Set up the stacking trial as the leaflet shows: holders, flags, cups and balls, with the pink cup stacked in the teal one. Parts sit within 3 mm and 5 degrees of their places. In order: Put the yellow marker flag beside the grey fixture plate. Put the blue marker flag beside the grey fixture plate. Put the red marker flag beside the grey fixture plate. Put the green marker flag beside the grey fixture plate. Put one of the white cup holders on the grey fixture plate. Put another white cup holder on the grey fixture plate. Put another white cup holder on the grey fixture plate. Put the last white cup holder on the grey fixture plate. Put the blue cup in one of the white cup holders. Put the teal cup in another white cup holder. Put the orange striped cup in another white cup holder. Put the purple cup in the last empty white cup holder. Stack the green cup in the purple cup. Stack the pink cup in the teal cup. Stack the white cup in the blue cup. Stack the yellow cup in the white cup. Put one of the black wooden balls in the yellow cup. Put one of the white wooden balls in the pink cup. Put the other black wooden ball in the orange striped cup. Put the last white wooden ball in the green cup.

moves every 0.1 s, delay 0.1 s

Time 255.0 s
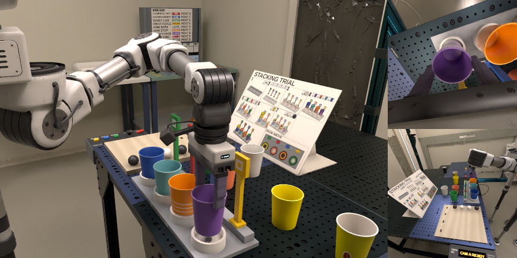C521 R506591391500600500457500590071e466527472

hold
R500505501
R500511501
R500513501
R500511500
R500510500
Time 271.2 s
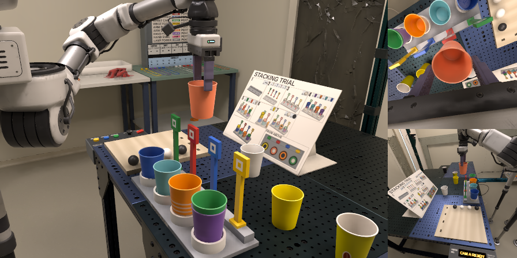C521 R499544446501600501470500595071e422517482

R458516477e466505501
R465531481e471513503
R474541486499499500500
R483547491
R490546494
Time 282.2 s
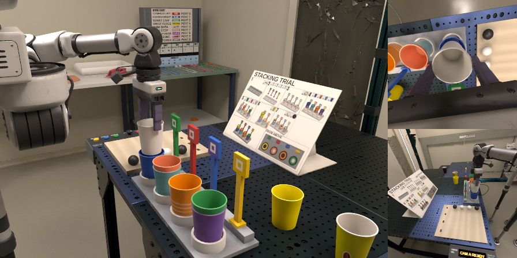C521 R468577459500600500443500582071e380530476

R500531500
R500524499
R500517499
R500513500
R500509500
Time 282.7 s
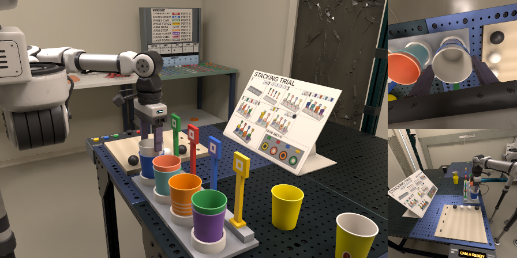C521 R468593459500600500443500582071e380537478

R500506500
R500504500
hold
hold
hold
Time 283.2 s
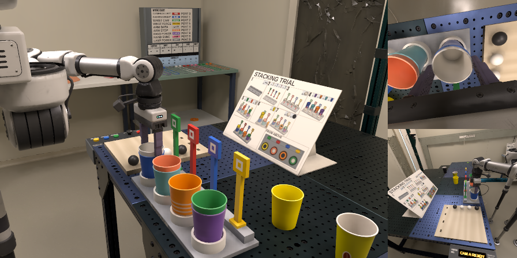C521 R468595459500600500443500582072e380538478

R500500500
hold
hold
hold
R500500500500500500514
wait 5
R500497500
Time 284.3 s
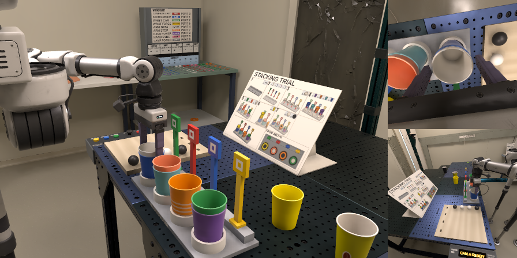C521 R468595459500600500443500582086e380538478

R501489500
R506481496
R516476484
R527477474
R535481469500501500500
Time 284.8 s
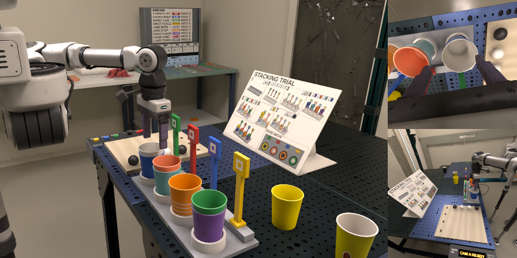C521 R472586454500600500443500582086e384534479

R541486472
R545491482500502500500
R548497495500502500504
R549503510e544498504
R550508514499501499500e541502502
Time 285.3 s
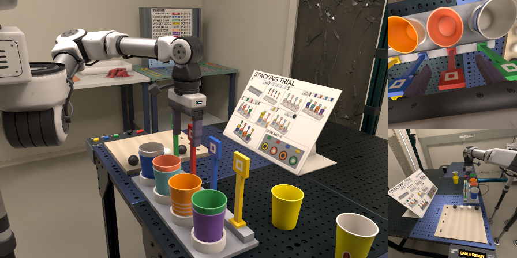C521 R499581446499600500445499584086e418525485

R551510504500502499500
R550511490
R548511479500502499500
R545511472500502499500
R544510468
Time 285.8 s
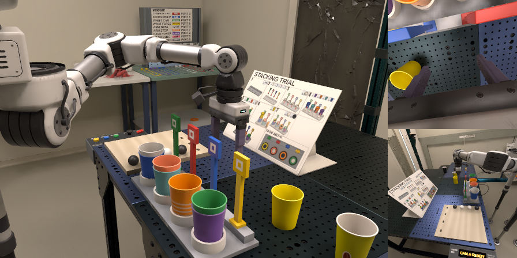C521 R525586440500600500448500585090e445527482

R542510465500501499500
R541511464500502499500
R540511465
R538512465
R534512468500501500500
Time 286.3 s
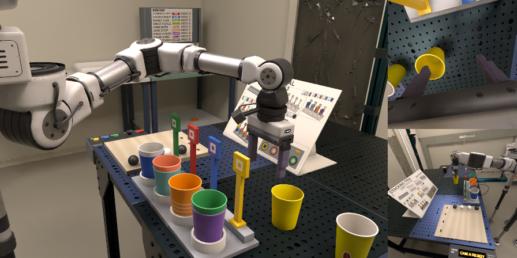C521 R545591422500600500450500586090e467530473

R525511476
R515508486
R506504494500500499500
hold
hold
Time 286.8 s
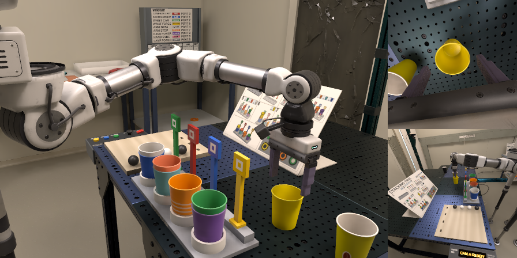C521 R554595413500600500450500587090e480533464

R500500501
hold
hold
R500507500
R501515501
R501518501
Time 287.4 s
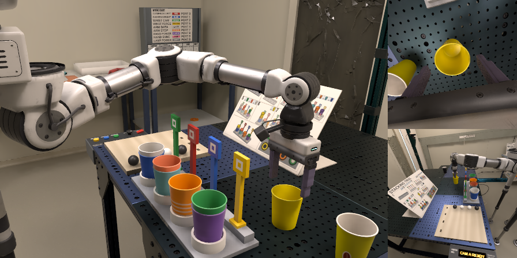C521 R554597413500600500450500587090e480534464

R500516500
R499511500
R500504500
hold
R500500500500500500479
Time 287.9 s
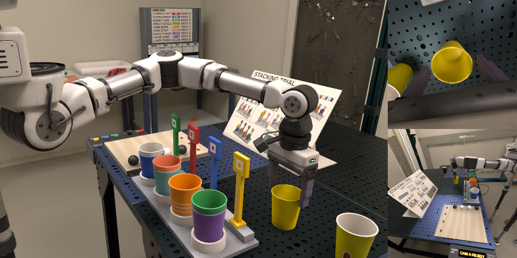C521 R555603413500600500450500587090e480537464

hold
R500500500
hold
hold
hold
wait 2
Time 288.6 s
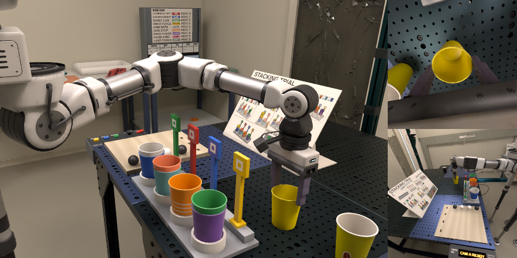C521 R555603413500600500450500587071e480537464

R500490500
R500478500
R499464501
R497454502
R494448503
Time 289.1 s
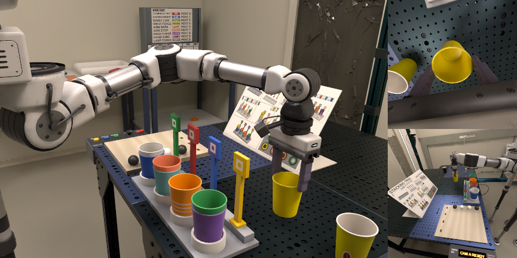C521 R554592414500600500450500587071e479533464

R491448505
R487450508500501500500
R482452511
R474457515500501500500
R468463519
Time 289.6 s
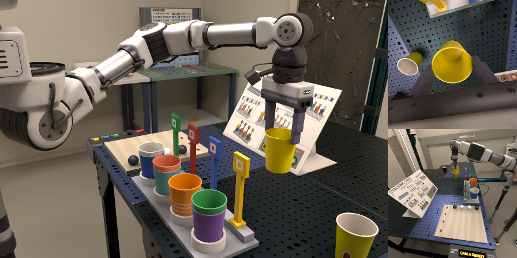C521 R547564418501600500451501587071e472520465

R462470522500501501500
R459475523500502501500
R457479523e457490516
R456481524
R454484524500501501500
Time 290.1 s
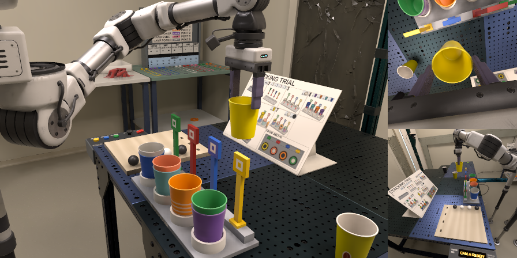C521 R526550430501600500453500588071e452513474

R454487524
R453491524500501501500
R452495523500502500500
R451500523
R451504523500501501500e447513505
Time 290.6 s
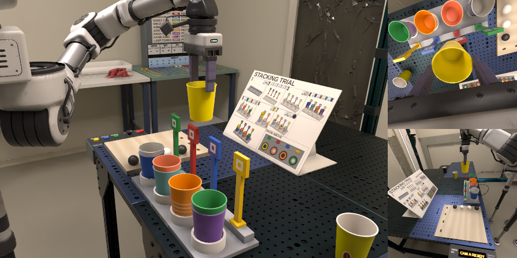C521 R500544443502600501456500590071e426515481

R452509523e441505497
R453513523500501501500e440506493
R455519522e440507488
R460527520499501501500e447515489
R471536515e458513489
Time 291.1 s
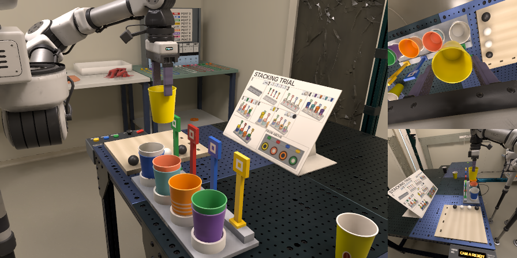C521 R473553456501600500457500590071e390522478

R481541510e468508489
R490535505e481509495
R496525502e492510500
R499513501
R500504500
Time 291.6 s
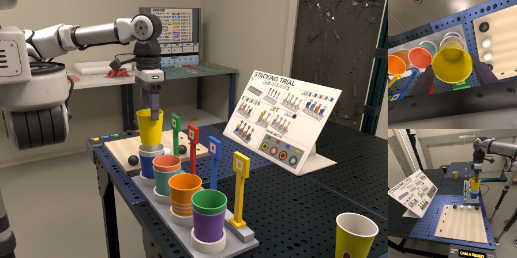C521 R468569459500600500457500590071e381526476

hold
hold
R500509500
R500519500
R500529500
R500535500
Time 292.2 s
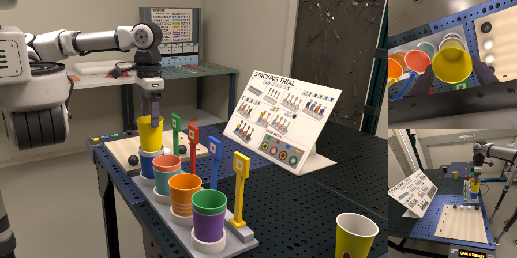C521 R468577459500600500457500590071e380530477

R500532499
R500524500
R500517500
R500512500
R500508500
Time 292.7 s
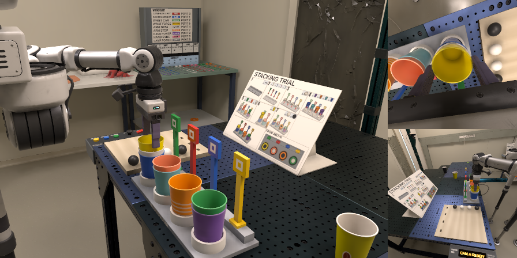C521 R468589459500600500457500590071e380537478

R500505500
hold
R500502500
hold
hold
R500501500500500500514
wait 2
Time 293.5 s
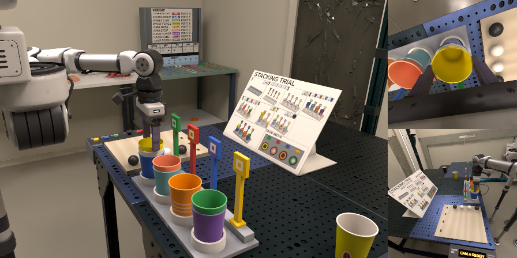C521 R468590459500600500457500590072e380537478

hold
hold
hold
R499499500
R499491501e498494498
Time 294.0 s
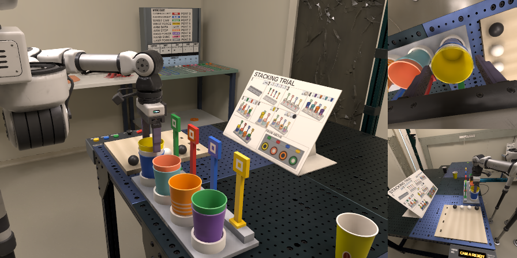C521 R468591459500600500457500590085e380537478

R498482503e496488496
R490477514
R481478527500499500466
R474486537500497500500
R471498542500497500500
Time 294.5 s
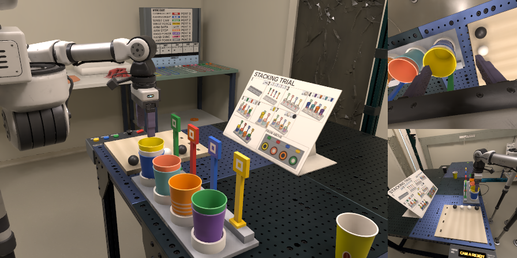C521 R462581467500600500456500590085e374534474

R471516539500497500500
R475532532501497500500
R483543521501497500500
R490547511
R496540504500499500500
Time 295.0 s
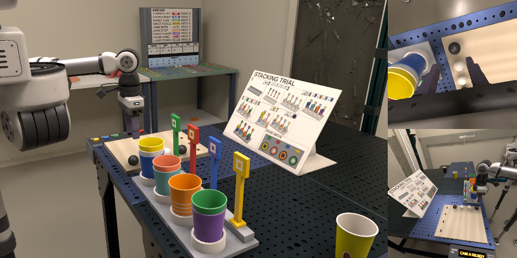C521 R450595484501600500451500587051e362545467

R499528501
R500514500501499500500
hold
hold
R500500500
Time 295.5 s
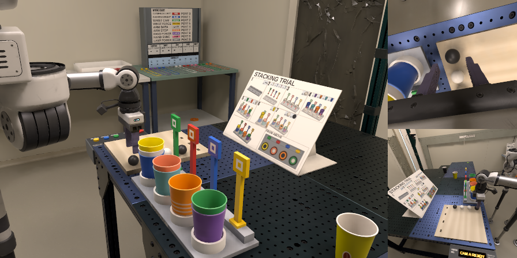C521 R449605485501600501450500587051e360551466

R500502500
R500508501
R501514501
R501519500
R500521500
R500518500
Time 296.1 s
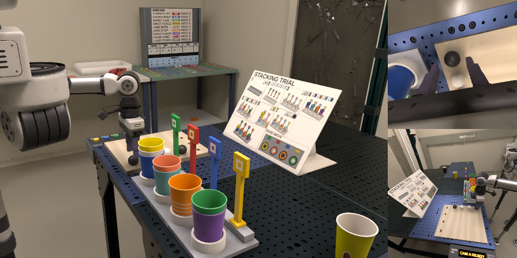C521 R449612485501600500450500587051e360555466

R500513500
R500507500
hold
R500500500
R500500500500500500478
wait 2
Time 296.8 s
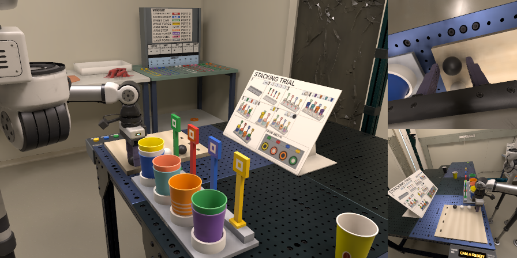C521 R449617485501600501450500587051e360556466

hold
hold
hold
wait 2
R500492500
R500482499
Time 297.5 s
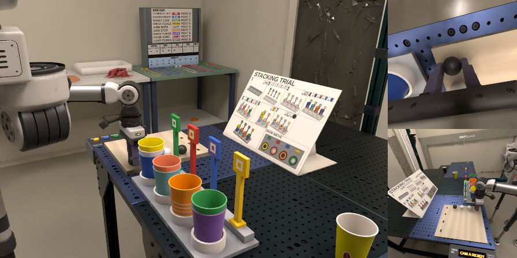C521 R449616485501600501450500587034e360556466

R502471498
R504462495
R507457491
R509456487
R512458483
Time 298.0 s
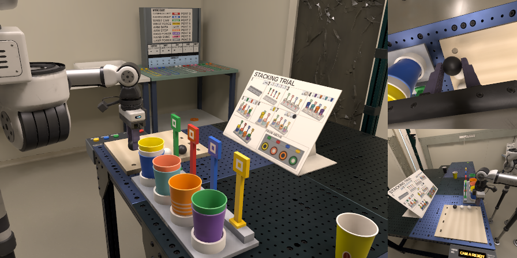C521 R451600483501600501450500587034e362547467

R515460479
R519465475
R521472471
R523485468
R524496468
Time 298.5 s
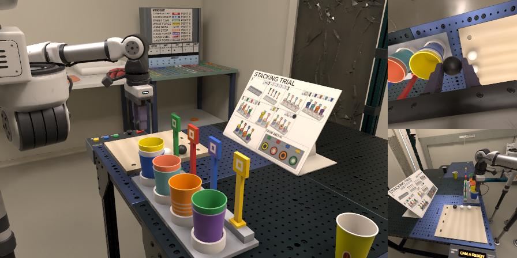C521 R461579469501600501450499587034e373533473

R519504476
R512508485
R505506493
hold
hold
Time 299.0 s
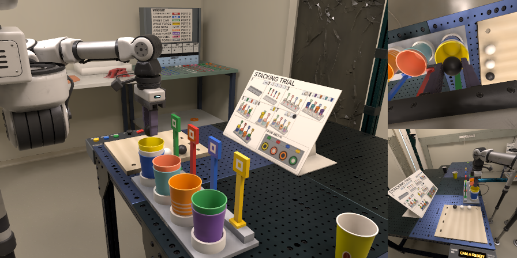C521 R468581459500600501450500587034e380532477

hold
R500509500
R500518500
R500521500
R500519500
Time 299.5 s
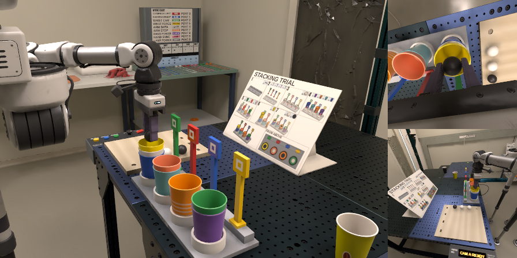C521 R468586459501600500450500587034e379534477

R500516500
R500512500
R499507500
hold
R500500500
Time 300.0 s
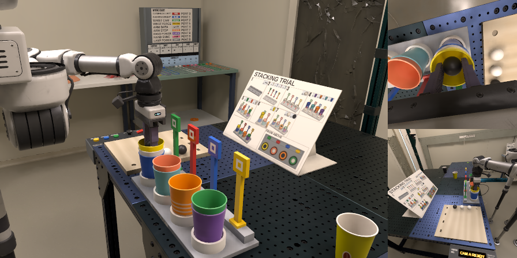C521 R468593459501600500450500587034e379538478

hold
R500500500500499500514
R500500500500499500505
hold
hold
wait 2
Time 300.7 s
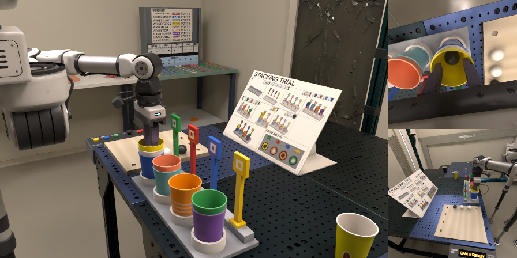C521 R468593459501600500449500586039e379538478

R500498500
R500490500
R500481500
R500474501
R499471504
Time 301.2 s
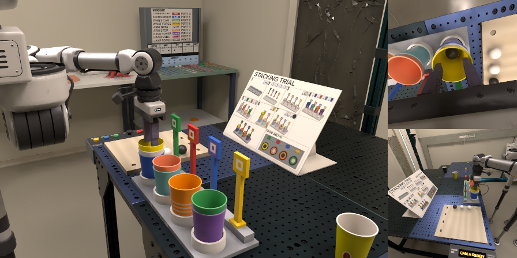C521 R468588459501600501449500586039e379536477

R497475518
R494484533500501501513
R493500543e490507497
R492516547e489512497
R492529544500500500500
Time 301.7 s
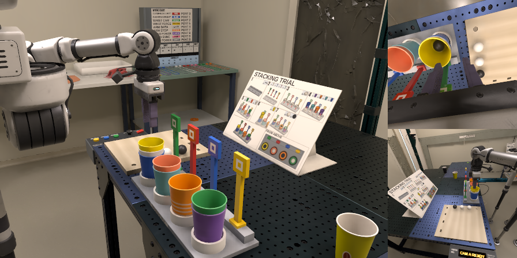C521 R465580474500600500450500587039e375535475

R493537539
R495543531
R496545523
R497538513
R499527506
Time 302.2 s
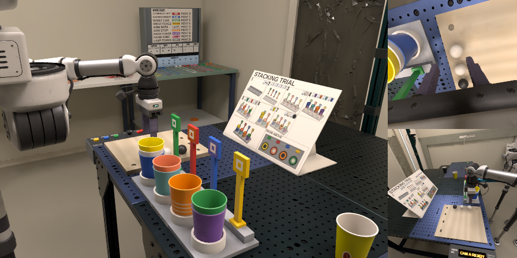C521 R462598491500600500450500587052e374545476

R500514502
hold
hold
hold
R500506499
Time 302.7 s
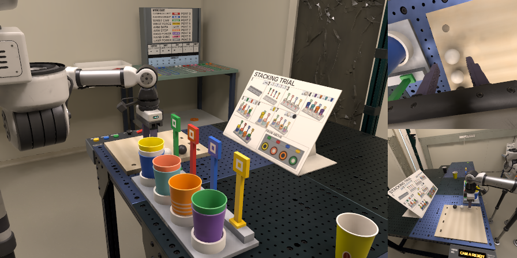C521 R462605492500600500450500587052e373549476

R500513499
R499519499
R499520499
R500517500
R501513500
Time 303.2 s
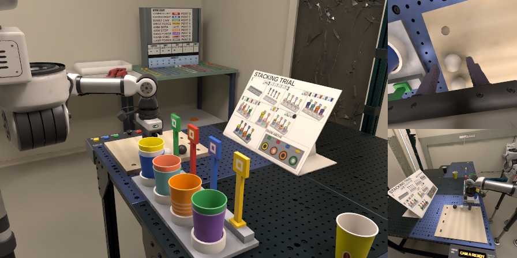C521 R462614492500600500450500587052e373553476

R500507500
hold
hold
R500500500500501500478
hold
hold
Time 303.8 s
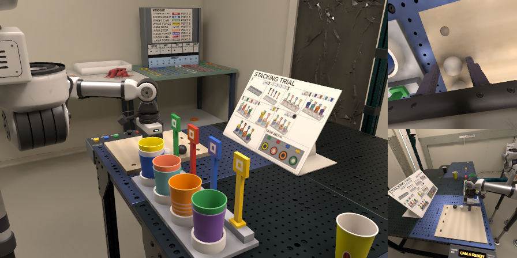C521 R462616492500600500451500587052e373554476

hold
hold
hold
hold
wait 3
R500491500
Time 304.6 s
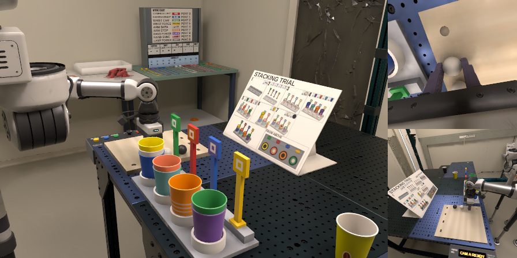C521 R462616492500600500451500587034e373554476

R500480499
R501468497
R502459494
R504455488
R506455481
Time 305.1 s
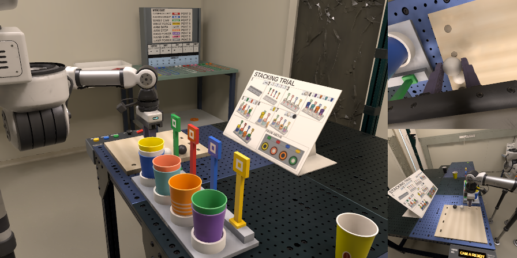C521 R463601490501600501451500587034e373544476

R508458474
R509463469499499500500
R512469464
R514476459
R516485455
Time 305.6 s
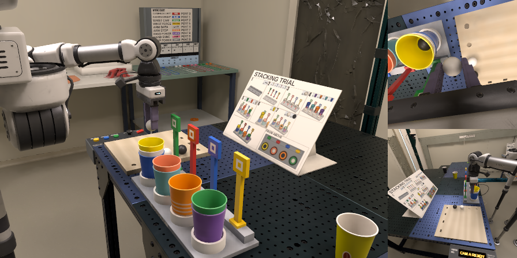C521 R467582476501600500450500587034e377535476

R517493454
R518501453
R518507454
R517512456
R515514459500500500500
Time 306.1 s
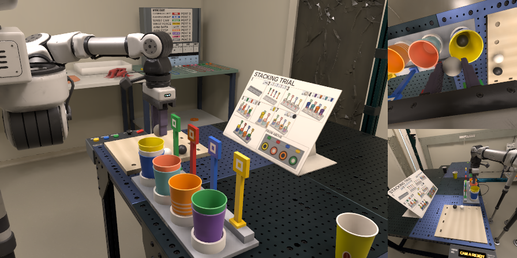C521 R476579451500600500450500587034e391528480

R511513469
R507511481
R503507491
hold
hold
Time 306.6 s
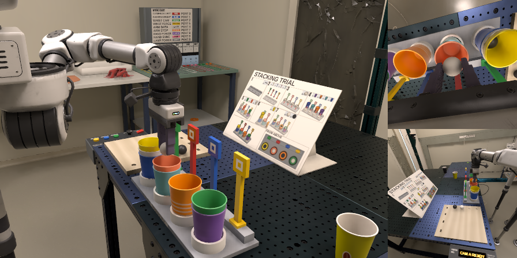C521 R481585436500600500450500587034e404526483

hold
R500509500
R500518500
R500521499e502505502
R500519499
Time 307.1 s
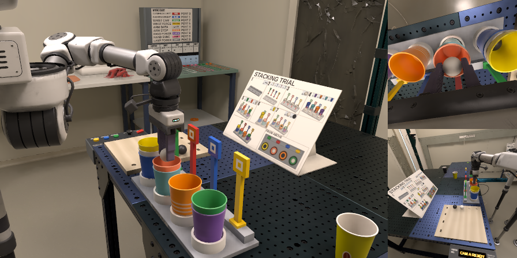C521 R481592436500600500450500587034e404528484

R500516500
R500512500
R500507500
hold
hold
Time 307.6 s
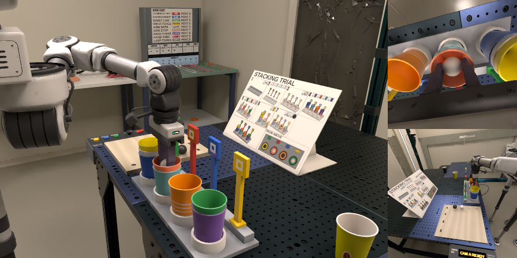C521 R481597436500600500450500587034e405530485

hold
R500500500500500500515
R500500500500500500504
hold
hold
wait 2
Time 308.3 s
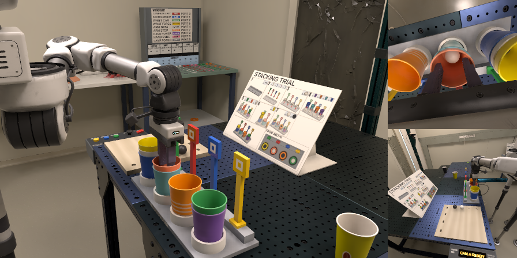C521 R481597436500600500450500587038e405530485

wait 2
R500495500
R500486500
R500476501
R500467503
R501462511
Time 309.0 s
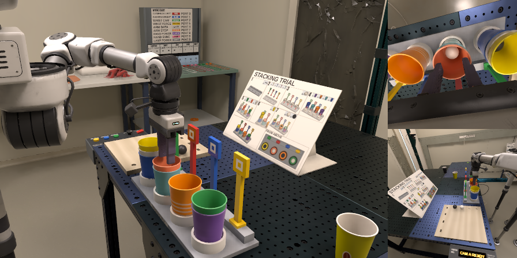C521 R481587437500600500450500587038e403526483

R503461525500499500500
R504463536
R505467542500499500500
R507473546500498500513
R509479549
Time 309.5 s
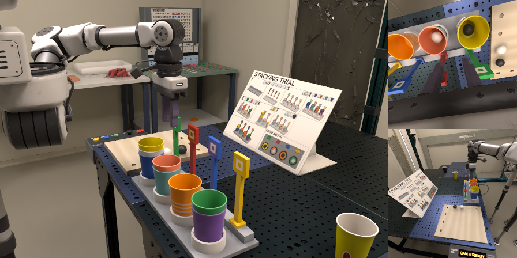C521 R483570453501600500449500586038e398524481

R510489551500498500500e502499500
R510501551
R508513551501498500500
R505523549
R503530546501498500500
